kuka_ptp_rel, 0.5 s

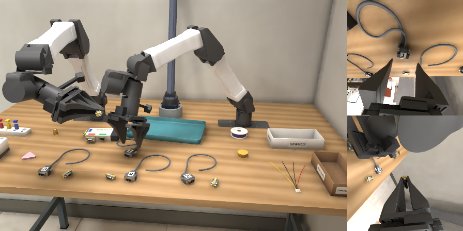R joints 0 30 73 64 25 16, 452 -140 201, 10 91 -41, 7 40 91, 12. L joints 55 38 71 52 102 28, 346 -85 48, 36 -15 -92, 42 91 2, 60. Camera 1212 151 519, -91 -10 -39, -11 99 -1

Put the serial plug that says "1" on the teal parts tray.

R: PTP_REL {A1 -0.01, A2 0.01, A3 -0.01, A4 0.00, A5 -0.05, A6 0.00}
R: GRIP(7.0)
L: PTP_REL {A1 0.01, A2 1.08, A3 0.00, A4 1.20, A5 1.02, A6 1.43}
